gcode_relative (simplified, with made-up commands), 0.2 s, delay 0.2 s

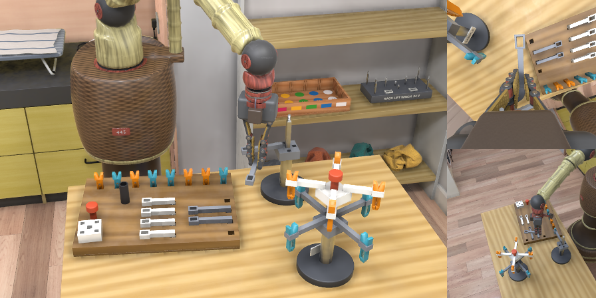R 695 407 211, 0 0 -100, -28 -96 0, 11. Camera 1973 252 1059, -84 5 -54, 6 100 0

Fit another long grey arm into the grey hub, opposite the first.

G91 G1 X-10.5 Y11.0 Z13.7 A-0.1 B-0.1 C8.3 S6.2
